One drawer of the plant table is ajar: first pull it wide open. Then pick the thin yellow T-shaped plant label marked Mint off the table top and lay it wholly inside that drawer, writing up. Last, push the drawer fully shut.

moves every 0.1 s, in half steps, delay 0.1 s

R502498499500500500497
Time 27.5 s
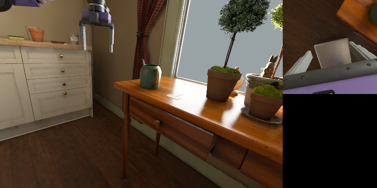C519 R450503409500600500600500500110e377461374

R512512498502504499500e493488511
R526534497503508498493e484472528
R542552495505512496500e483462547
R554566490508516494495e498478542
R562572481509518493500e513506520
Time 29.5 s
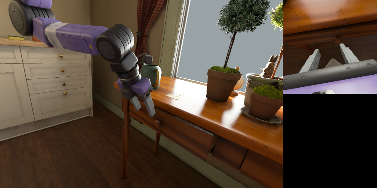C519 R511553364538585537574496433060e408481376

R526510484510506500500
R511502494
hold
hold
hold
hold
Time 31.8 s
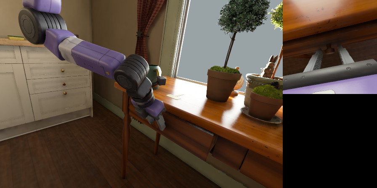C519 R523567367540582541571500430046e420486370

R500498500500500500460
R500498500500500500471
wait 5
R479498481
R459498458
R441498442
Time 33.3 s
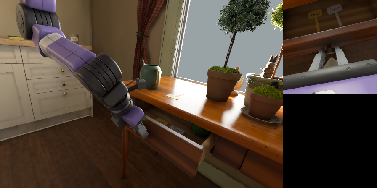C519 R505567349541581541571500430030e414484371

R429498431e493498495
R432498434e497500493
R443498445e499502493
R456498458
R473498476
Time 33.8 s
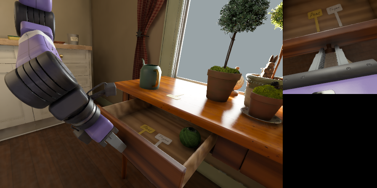C519 R489567333541581541571499430030e413484370

hold
hold
R493498495500502503520
hold
hold
hold
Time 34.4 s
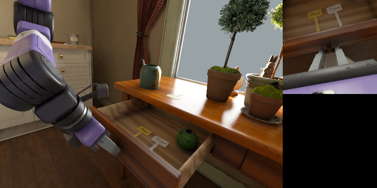C519 R486567330541582541571500430038e413485369

R497494500
R491474492
R483450482
R485426484495500504500e489494512
R493410491493500508500e488492514
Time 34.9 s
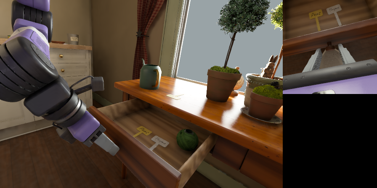C519 R483562328540582540571500429050e412484369

R510410510490500510500e487492513
R528420529489500512500e486492511
R546440548489500512500e491496507
R558462563489500512503e498498501
R563478570489500512500e506504495
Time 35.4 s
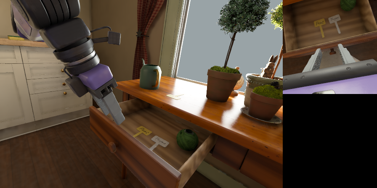C519 R488540333532589532570500429050e408482373

R567486572490500510500e516508488
R567488572490500510500e525514480
R565490571490500510500e535518477
R565490571490500510500e546520474
R566490573490500510500e559522468
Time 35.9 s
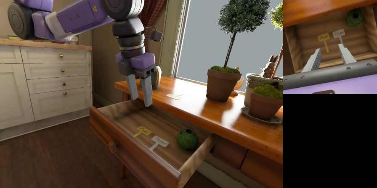C519 R506536353522595522570500429053e413485369

R567488572492500509500e571522464
R565488571492500509500e582522462
R565488571490500510500e594518461
R565490571490500510503
R566488570492500509500
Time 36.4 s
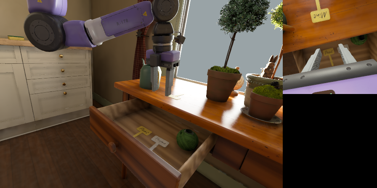C519 R525534373512599512570500429053e435491359

R565488571492500509500
R563488570493500511500
R561488567493500511500
R548490554495500507500
R534492539498500504500
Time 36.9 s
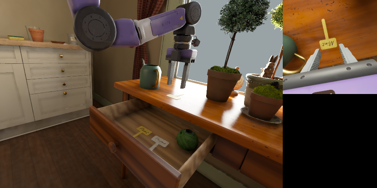C519 R542531392502600501570499429056e471487349

R517494522
hold
hold
hold
hold
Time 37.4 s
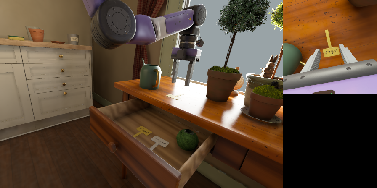C519 R547530397500600500570500429056e480484350

hold
R499498498
hold
R499498498
hold
R499498498
R499502498498500501486
R501524502498502501500
R505546506500504500474
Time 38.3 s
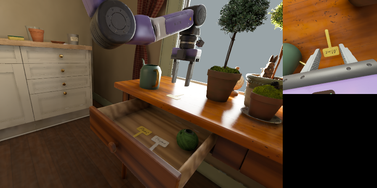C519 R547531397500600500570500429056e479484350

R505552506502504499500
R504546505
R502536503500502500500
R501526502
hold
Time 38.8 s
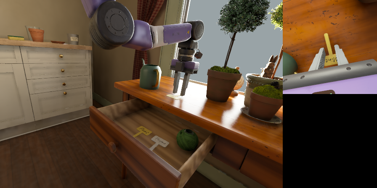C519 R548544398499600500568500426030e478484351

R499502498
hold
hold
R499502498500500500479
hold
hold
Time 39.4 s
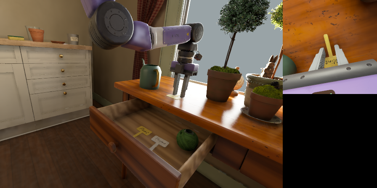C519 R548545399500600500568500426030e478484351

hold
hold
hold
R496490498
R497466493
R496452473e496502485
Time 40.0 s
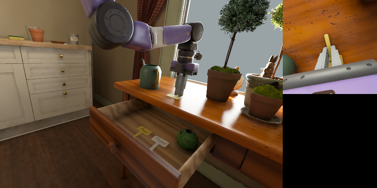C519 R548543398500600500568500426011e478485351

R488460443500498500500
R481476418
R477488403
R476494396498498501500
R478496395
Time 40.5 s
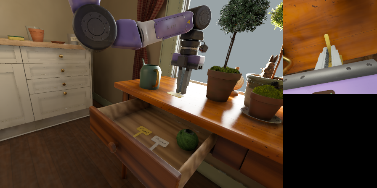C519 R544536378500600500568500427011e469488347

R478496392500498500500
R476496393500496500500
R478496395
R478496395
R480496408498498501500
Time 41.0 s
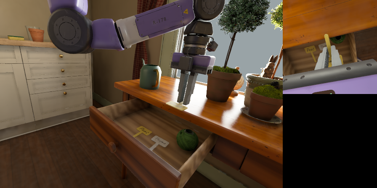C519 R538535349500600501570501429011e456490347

R485496430
R489498458
R495498484
hold
hold
